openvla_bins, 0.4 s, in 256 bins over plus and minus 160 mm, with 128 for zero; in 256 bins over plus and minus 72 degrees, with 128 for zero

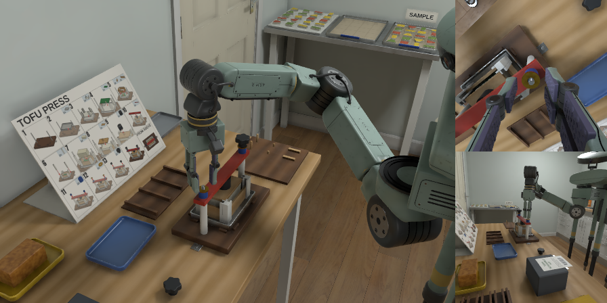R -56 63 1049, -2 84 53, -90 22 -38, 35. Base. Camera 802, 1 -84 -54

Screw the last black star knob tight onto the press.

114 142 89 129 110 117 116 128 128 128
